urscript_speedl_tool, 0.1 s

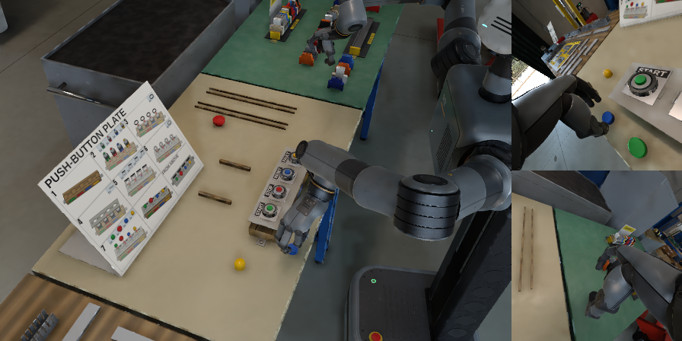R 215 838 1362, -1 100 1, -44 -1 90, 29, tips 17 15 108, 27 77 109, 6 44 75, -13 40 66. L 91 939 707, -2 100 -3, 71 3 71, 44, tips 17 -17 124, 26 -77 125, 6 -77 125, -13 -40 66. Base. Camera 991, 0 71 71, 100 0 0

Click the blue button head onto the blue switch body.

speedl(in_tool([0.000, 0.000, 0.000, 0.00, 0.00, 0.00]), a=5) # right
rq_move(180) # right
set_thumb([0.000, 0.000, 0.000]) # right
set_index([0.000, 0.000, 0.000]) # right
set_middle([0.000, 0.000, 0.000]) # right
set_ring([0.000, 0.000, 0.000]) # right
speedl(in_tool([-0.001, -0.002, 0.022, 0.02, -0.03, 0.16]), a=5) # left
rq_move(158) # left
set_thumb([-0.010, 0.082, 0.010]) # left
set_index([0.000, -0.034, 0.010]) # left
set_middle([0.000, -0.024, 0.010]) # left
set_ring([0.003, -0.002, 0.018]) # left
set_base([0.000, 0.000, 0.00])
